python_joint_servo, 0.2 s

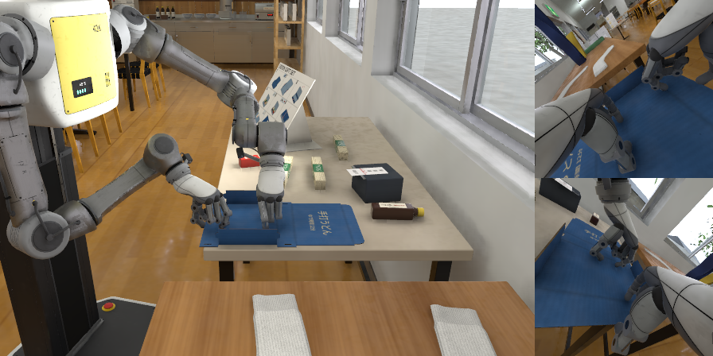R joints 6 9 -62 112 -37 -96 72, 438 -22 3, 17 -5 -98, 95 -25 17, 28, tips 14 19 123, 17 79 123, 7 47 80, -11 44 72. L joints 46 39 -69 105 60 -45 -5, 564 27 4, 1 -3 -100, -26 96 -3, 23, tips 15 -24 121, 17 -78 123, 7 -47 80, -11 -43 71. Torso joints 744. Base. Camera 840 -989 573, -24 89 -39, 97 26 0
right.servo_j([0.112, 0.149, -1.087, 1.957, -0.645, -1.677, 1.254])
right.gripper.move(0.028)
right.move_thumb(0.014, 0.019, 0.123)
right.move_index(0.017, 0.079, 0.123)
right.move_middle(0.007, 0.047, 0.080)
right.move_ring(-0.011, 0.044, 0.072)
left.servo_j([0.806, 0.687, -1.200, 1.829, 1.043, -0.792, -0.084])
left.gripper.move(0.023)
left.move_thumb(0.015, -0.024, 0.121)
left.move_index(0.017, -0.078, 0.123)
left.move_middle(0.007, -0.047, 0.080)
left.move_ring(-0.011, -0.043, 0.071)
torso.move(0.744)
base.move(0.000, 0.000, 0.000)

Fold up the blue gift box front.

right.servo_j([0.122, 0.141, -1.078, 1.964, -0.641, -1.688, 1.241])
right.gripper.move(0.013)
right.move_thumb(0.015, 0.023, 0.122)
right.move_middle(0.007, 0.047, 0.081)
left.servo_j([0.800, 0.682, -1.204, 1.815, 1.044, -0.782, -0.095])
left.gripper.move(0.022)
left.move_thumb(0.015, -0.024, 0.124)
left.move_index(0.017, -0.077, 0.123)
